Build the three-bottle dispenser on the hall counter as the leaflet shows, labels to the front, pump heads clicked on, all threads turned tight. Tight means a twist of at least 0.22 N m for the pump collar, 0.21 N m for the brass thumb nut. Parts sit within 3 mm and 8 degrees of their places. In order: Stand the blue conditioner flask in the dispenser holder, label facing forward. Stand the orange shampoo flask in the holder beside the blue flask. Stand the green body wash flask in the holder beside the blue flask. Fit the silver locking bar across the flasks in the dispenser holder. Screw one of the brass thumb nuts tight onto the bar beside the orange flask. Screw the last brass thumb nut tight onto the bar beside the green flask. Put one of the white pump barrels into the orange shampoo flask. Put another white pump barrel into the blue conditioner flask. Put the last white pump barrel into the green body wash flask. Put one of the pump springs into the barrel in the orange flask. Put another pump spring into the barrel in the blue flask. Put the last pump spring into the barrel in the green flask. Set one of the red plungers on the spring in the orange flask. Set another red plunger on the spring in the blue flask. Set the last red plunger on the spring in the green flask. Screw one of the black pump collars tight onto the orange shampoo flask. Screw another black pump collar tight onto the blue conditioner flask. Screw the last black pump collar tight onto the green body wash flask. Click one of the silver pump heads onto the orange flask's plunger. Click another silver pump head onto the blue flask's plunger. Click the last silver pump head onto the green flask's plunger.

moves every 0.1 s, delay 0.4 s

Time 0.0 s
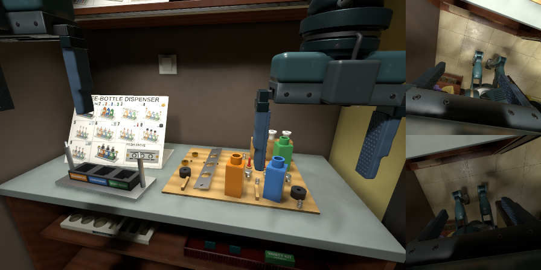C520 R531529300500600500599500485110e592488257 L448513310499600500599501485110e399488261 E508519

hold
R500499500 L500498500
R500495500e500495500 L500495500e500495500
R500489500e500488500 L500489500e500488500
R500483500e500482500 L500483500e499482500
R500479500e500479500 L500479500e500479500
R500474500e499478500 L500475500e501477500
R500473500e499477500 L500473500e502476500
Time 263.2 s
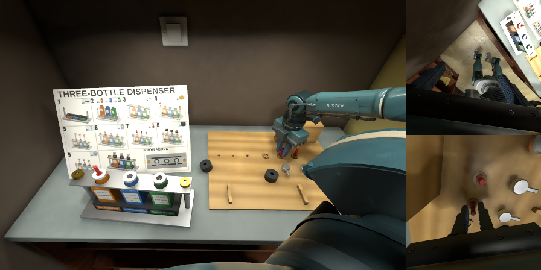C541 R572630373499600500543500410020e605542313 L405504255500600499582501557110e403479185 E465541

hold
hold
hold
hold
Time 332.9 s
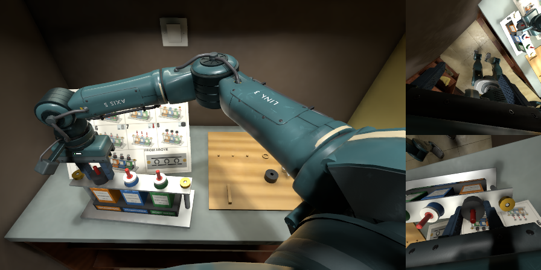C541 R431604326500600500400500504042e506539334 L405505255500600499582501557110e403479185 E465541

hold
R500500499500502500500
R500500499500504500500
R500500500500505499500
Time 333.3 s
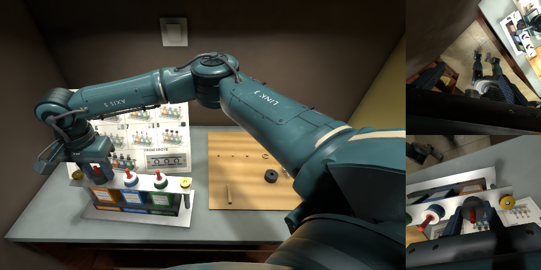C541 R431604326500600500400500507042e506539334 L405505255500600499582501557110e403479185 E465541

R499500500500504499500
R499501500500503500500
hold
hold
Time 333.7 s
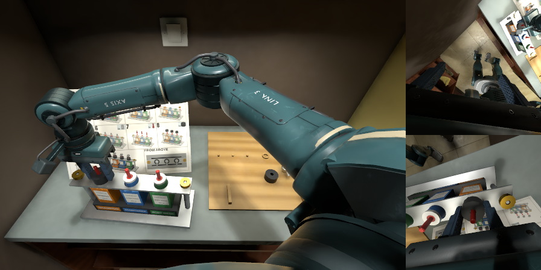C541 R431604326500600500401500510042e506539334 L405505255500600499582501557110e403479185 E465541

hold
hold
R500500500500501500511
hold
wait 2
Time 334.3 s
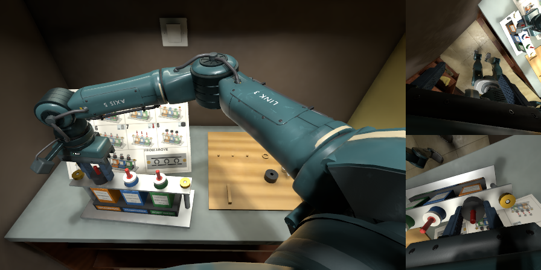C541 R431604326500600500401500513042e506540334 L405505255500600499582501557110e403479185 E465541

hold
hold
R500500500500500500483
hold
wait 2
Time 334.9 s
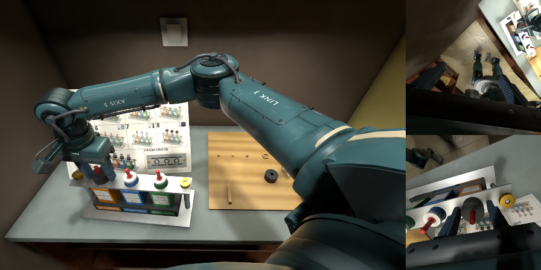C541 R431604326500600500401500513053e506540334 L405505255500600499582501557110e403479185 E465541

hold
hold
hold
hold
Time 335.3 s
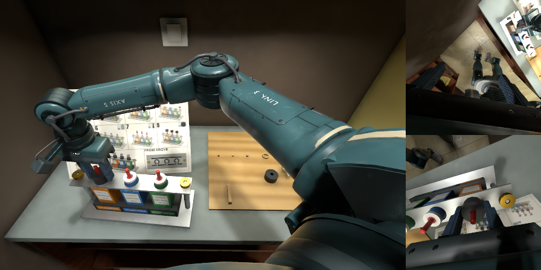C541 R431604326500600500401500513042e506540334 L405505255500600499582501557110e403479185 E465541

R500501500500504500500
R500501500500509500500
R500501500500512500500
R500501500500512500500
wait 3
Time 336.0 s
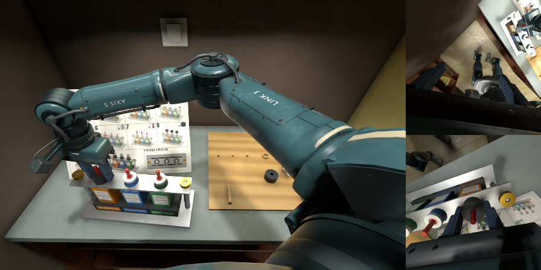C541 R431604326500600500403500523042e506540334 L405505255500600499582501557110e403479185 E465541

hold
hold
R499500500500502500512
hold
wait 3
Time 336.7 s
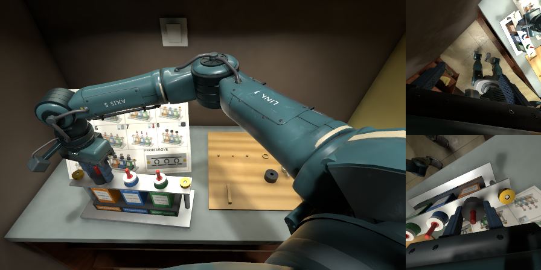C541 R431604326500600500404500527041e506540334 L405505255500600499582501557110e403479185 E465541

hold
R500485500
R501468501
R508452502500497500500
R520448504500492500500
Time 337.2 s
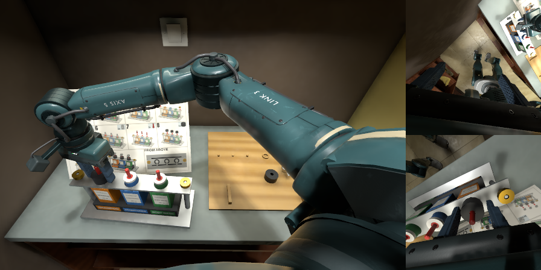C541 R431604326500600500404500529053e506540334 L405505255500600499582501557110e403479185 E465541

R541464507500484500500
R559486511500477500500
R570503512499473499500
R571508512499472499500
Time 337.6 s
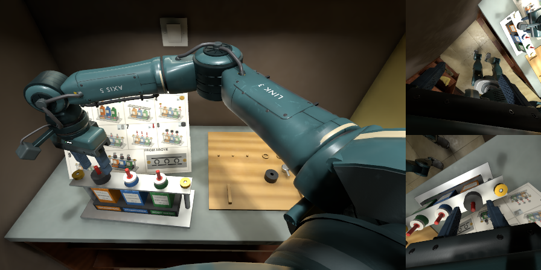C541 R432593326500600500404500527053e508534335 L405505255500600499582501557110e403479185 E465541

R569512511499472499500
R569515512500472499500
R568519512500472500500
R568522511500473500500e568511487
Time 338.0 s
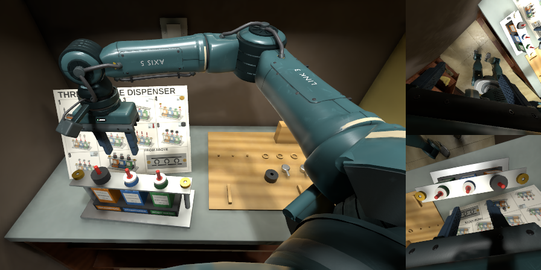C541 R457584330500600500400500494053e535530343 L405505255500600499582501557110e403479185 E465541

R566525511499474499500e565510481
R565527510499474499500e563510475
R564529510500474499500
R563527510500474500500
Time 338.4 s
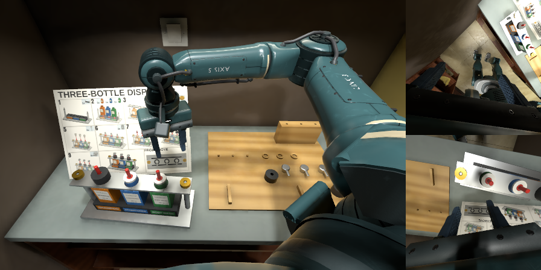C541 R485590336499600501410499456053e565535340 L405505255500600499582501557110e403479185 E465541

R563529511500474500500
R563530511500474500500
R563530510500475499500
R561528510500475499500
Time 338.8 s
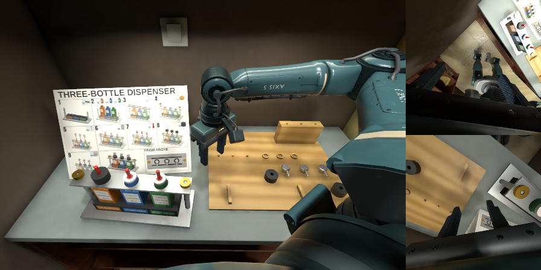C541 R512602340499600500432500426053e590540328 L405505255500600499582501557110e403479185 E465541

R555525509499477499500
R547522508499481500500
R533519506500487500500
R522515504501491500500
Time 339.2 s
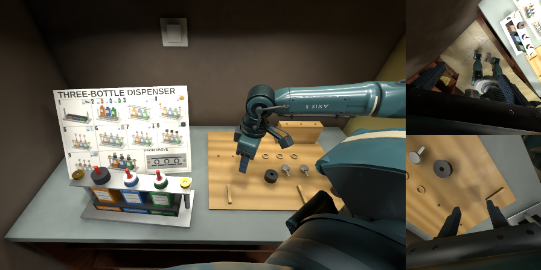C541 R534612344499600500458500409053e603541315 L405505255500600500582501557110e403479185 E465541

R510508502
R504503501500498500500
R500500500
hold
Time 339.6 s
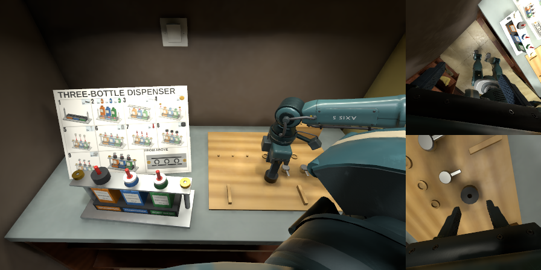C541 R555623348499600499485499401053e611540304 L405505255500600500582501557110e403479185 E465541

hold
hold
R500511500
R500522500
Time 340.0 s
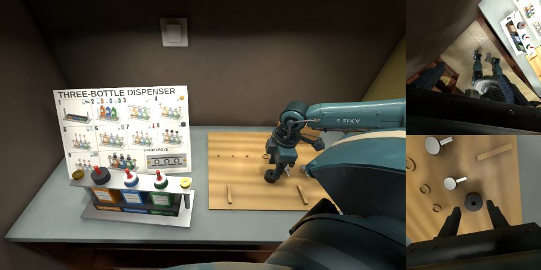C541 R557624348499600500489500401053e611539304 L405505255500600499582501557110e403479185 E465541

R500525500
R500520500
R500511500
hold
hold
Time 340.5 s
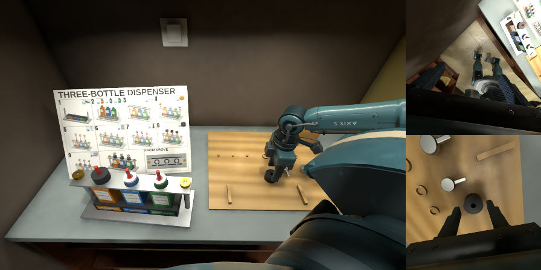C541 R557629348499600500488500401053e610540306 L405505255500600500582501557110e403479185 E465541

R500500500500500500480
hold
hold
hold
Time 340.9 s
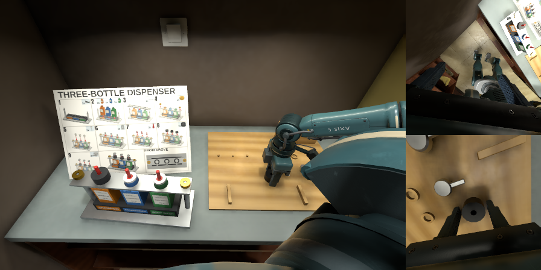C541 R557634348499600500488500401053e609540308 L405505255500600499582501557110e403479185 E465541

hold
hold
R491489498500493500500
R481477496500485500500
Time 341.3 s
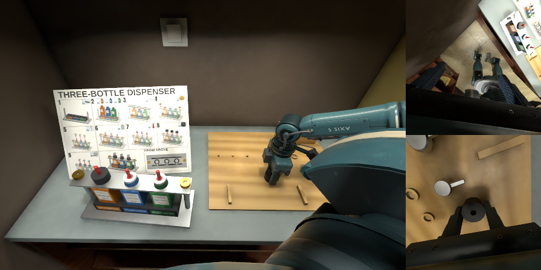C541 R557634348499600500488500401042e609540308 L405505255500600499582501557110e403479185 E465541

R467470493500474500500
R456471491500465500500
R450471490500460500500
R449471490500459500500
R450472490500460500500e474500530
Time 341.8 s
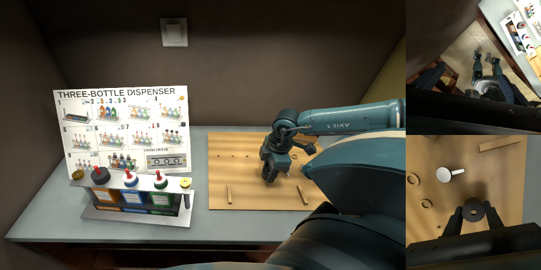C541 R550626347499600500508500400042e608540309 L405505255500600499582501557110e403479185 E465541

R450472489500460500500e469497532
R450472489500460500500e465495532
R450472490500460500500e461494531
R450472490499460500500e458491528
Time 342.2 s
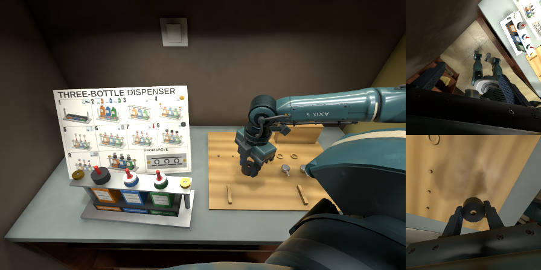C541 R529615342499600500562500422042e599542320 L405505255499600499582501557110e403479185 E465541

R449471490499459500500e454489527
R449472489500459501500e452488522
R450474489500460501500 Le501502501
R450477490500459500500
